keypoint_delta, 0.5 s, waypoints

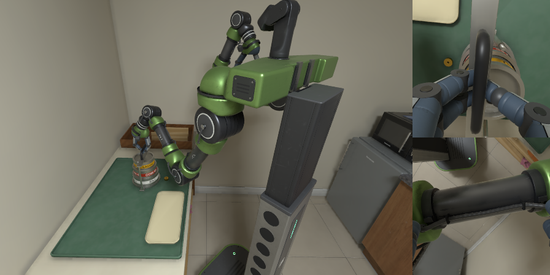R 208 183 1011, 0 100 0, -71 0 70, 126, tips 0 -75 146, 12 74 147, -12 74 147. L -332 602 940, 0 100 0, -100 0 -1, 0, tips 0 4 144, 12 -3 145, -12 -3 146. Base. Camera 1697, 2 48 88, 100 -3 0

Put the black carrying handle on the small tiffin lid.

R500500501 L471508566499500501499500500t500491495i500507497m500508497 B500500500
